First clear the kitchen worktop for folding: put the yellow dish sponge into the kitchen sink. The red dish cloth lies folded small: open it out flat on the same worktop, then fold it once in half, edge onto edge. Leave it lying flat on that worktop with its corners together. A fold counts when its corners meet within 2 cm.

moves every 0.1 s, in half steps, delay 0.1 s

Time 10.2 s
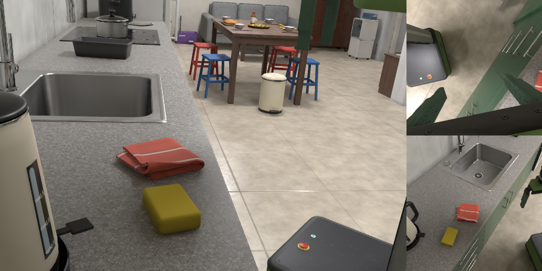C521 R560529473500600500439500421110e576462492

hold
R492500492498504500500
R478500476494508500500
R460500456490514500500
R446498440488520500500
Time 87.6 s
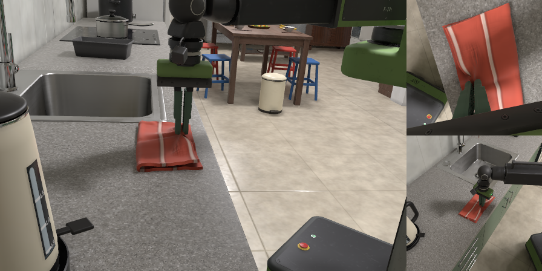C521 R492578462500600500401500487005e512511477

R466498496496500506500
R446498492494500508500
R430498490492500512500
R418498488490500514500
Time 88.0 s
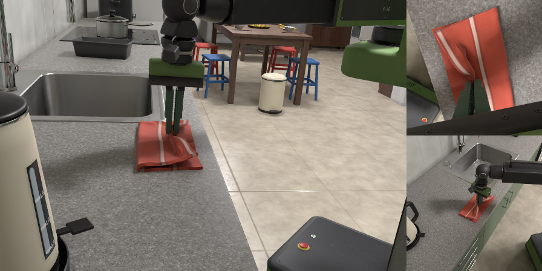C521 R483578461496600497401495487005e506511477

R410496488488500518500
R408494486488500518500
R406492488488500518500
R406490486488500518500
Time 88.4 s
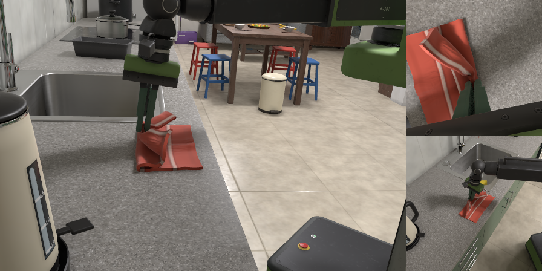C521 R467577458486598490402485488005e497511479

R408488486490500518500
R414488488490500518500
R422488490492500516500
R436490492494500514500
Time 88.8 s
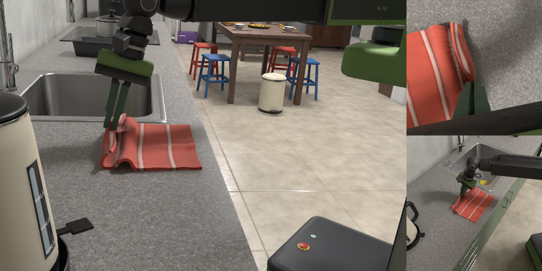C521 R451575456476596484404474489005e488511480

R454490494496500510500
R474492496
R488496500498500504500
hold
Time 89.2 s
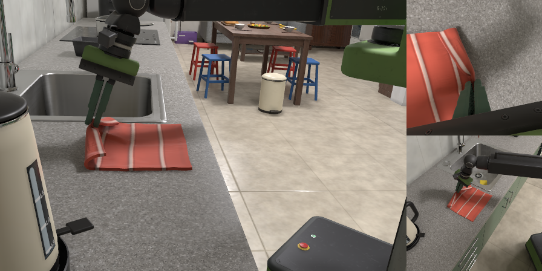C521 R444574455472594482405470489005e485511480

hold
hold
hold
hold
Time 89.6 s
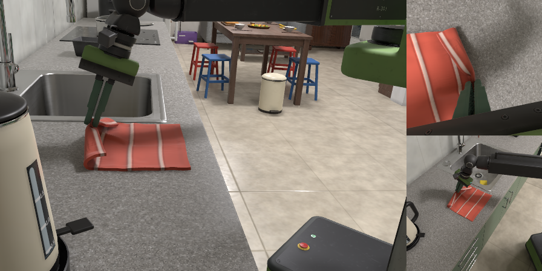C521 R444574456471594482405469489005e485511481

hold
hold
R500500500
R500506500e500508500
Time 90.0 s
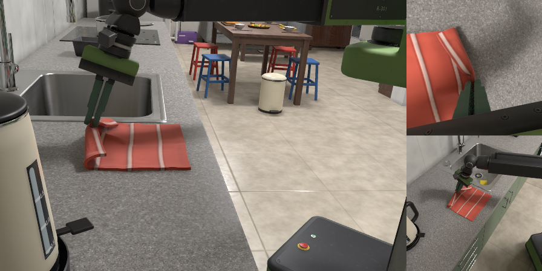C521 R444574456472594482405469489005e485511481

R500516500e500516500
R500518500e500518500
hold
hold
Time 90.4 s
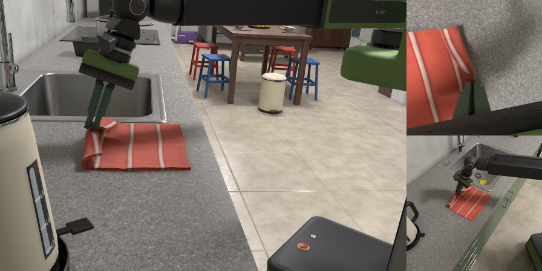C521 R444577455472594482405469489005e485513481

hold
hold
R500500500
R500500500500500500540
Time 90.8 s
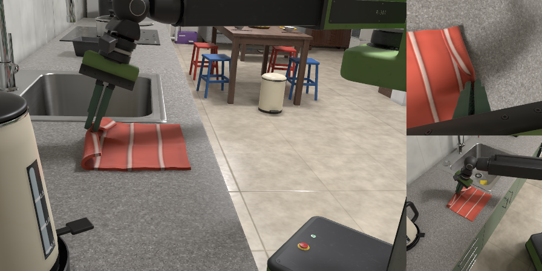C521 R444577455472594482405469489005e485513481

R500500500500500500540
R500500500500500500540
R500500500500500500540
R500500500500500500540
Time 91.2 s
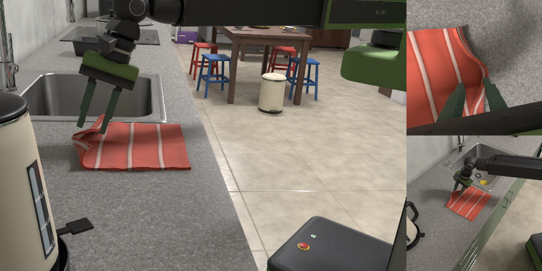C521 R444577455472594482405470489050e485513480

hold
hold
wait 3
R500498500
R500492500e502492500
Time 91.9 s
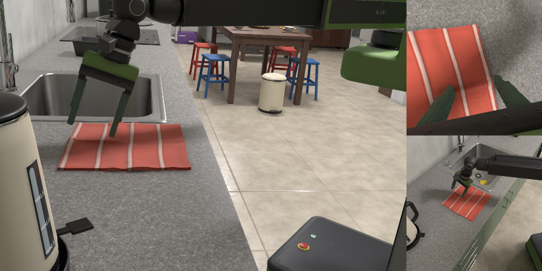C521 R444577455472594482405470489076e485513480

R500484500e502484500
R500482500e502484500
hold
hold
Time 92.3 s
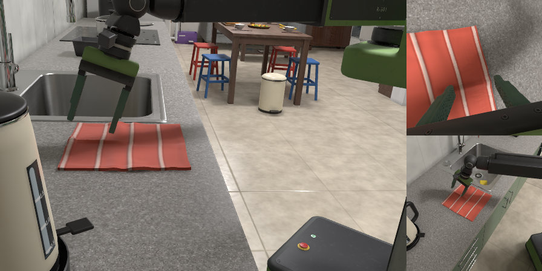C521 R445574455472594482405470489076e485511480

hold
R502502508504490500497
R506504516508480500493
R510506526514466500500
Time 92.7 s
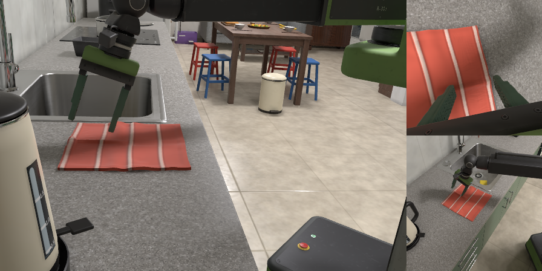C521 R445574456473595483406470484069e485511481

R514508534518454500493
R518508542520446498500
R518508544522440498494
R520508546522438496500
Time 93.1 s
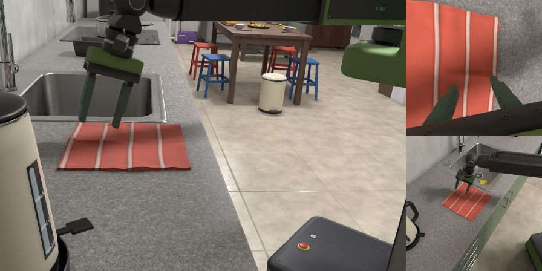C521 R448576463478597486416474451056e484511485

R520508546522436496494
R520508546520436494500
R518506546518436494494
R520506546516436492500
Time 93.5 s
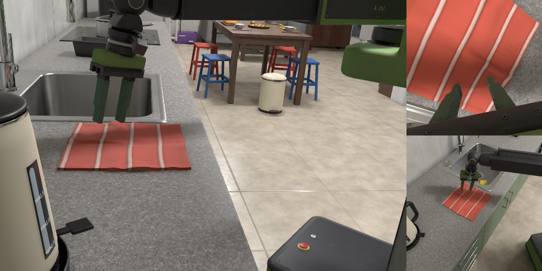C521 R452577472485599492443485420044e483511489

R520506546516436492494
R520504546514434490500
R520504546512434490495
R518502542510438490500
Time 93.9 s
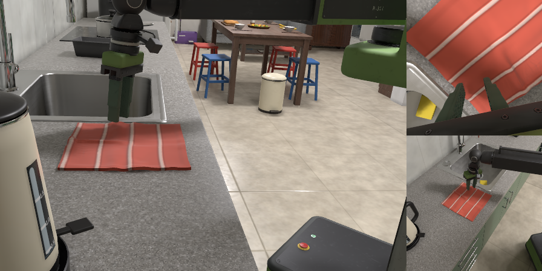C521 R455578480494600496480495402033e482511494

R516502538508446490497
R512500530506456492500
R510500524506468494500
R506500514504482496500
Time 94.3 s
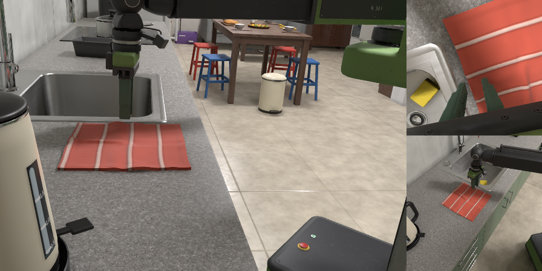C521 R458578486499600499509499400030e481511498

R502498506502492498500
hold
R500500500
hold
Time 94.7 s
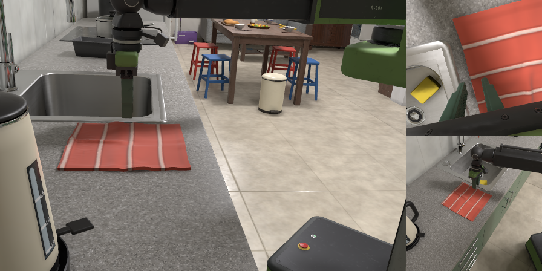C521 R458578487500600500513500401030e480511498

hold
R500510500e500510500
R500524500e500524500
R500538500e500538500
R500538500e500538500
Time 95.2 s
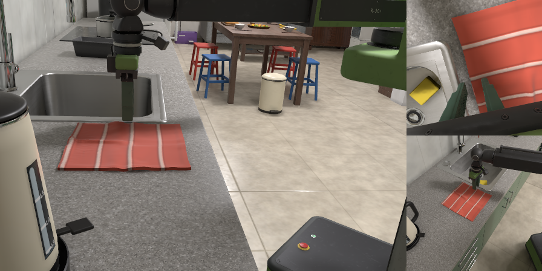C521 R458582487500600500513500401030e481515498

R500526500e500526500
hold
hold
hold
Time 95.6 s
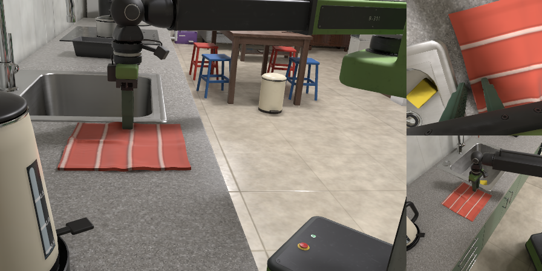C521 R458585487500600500513500401030e481518498

R500500496500500500491
R500500492500500500482
R500500488
R500500488500500500494
